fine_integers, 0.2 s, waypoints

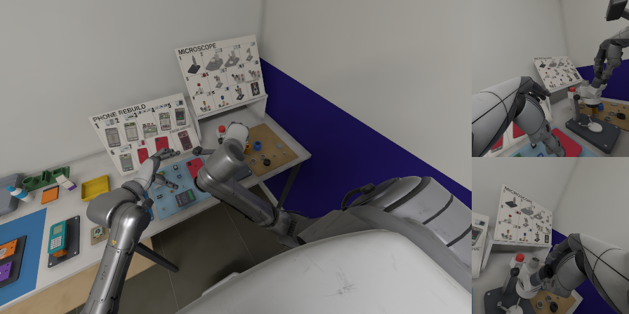R 531 -251 281, 47 -19 -86, 55 -70 45, 28, tips 15 29 134, 25 72 135, 6 74 135, -11 47 60. L 551 -30 223, 19 -66 -73, -80 33 -51, 104, tips 9 10 133, 25 -112 135, 7 -113 135, -11 -113 131. Base. Head -29 50. Camera 120 -37 742, 56 -31 -77, -49 -87 0
53139,-25071,28112,25481,9765,5426,2767,1500,2875,13385,2526,7160,13525,632,7366,13488,-1064,4674,6023,55139,-2982,22291,13531,-24260,10672,10370,877,988,13310,2491,-11247,13485,651,-11255,13531,-1136,-11318,13131,0,0,0,-5071,8726

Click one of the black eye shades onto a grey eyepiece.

53519,-25198,27415,25487,9769,5404,1264,1599,6773,11788,2334,5188,12854,549,5397,12710,-1063,4681,6024,55195,-2997,22263,13537,-24264,10651,10370,877,987,13311,2492,-11248,13484,651,-11251,13532,-1136,-11318,13131,3,0,2,-5045,8730
